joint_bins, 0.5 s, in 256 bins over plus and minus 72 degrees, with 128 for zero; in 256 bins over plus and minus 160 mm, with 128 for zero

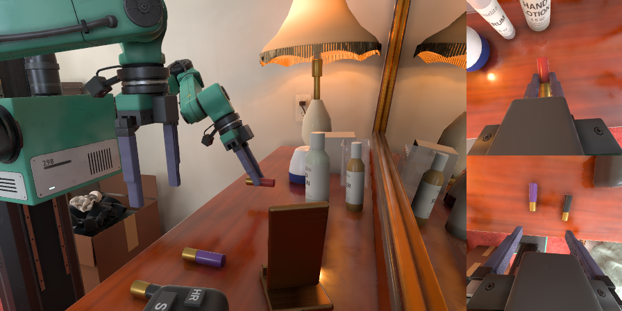R joints 121 42 -104 86 -68 98 -136, 432 -127 937, 0 0 -100, 0 -100 0, 80. L joints -27 120 26 138 77 -55 71, 477 209 851, 48 -1 -88, -2 -100 0, 19. Torso joints 593. Camera 713 -472 1076, -39 89 -22, 92 39 -5

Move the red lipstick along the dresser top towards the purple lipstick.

127 126 127 126 128 127 138 255 121 132 140 118 157 144 65 40 128
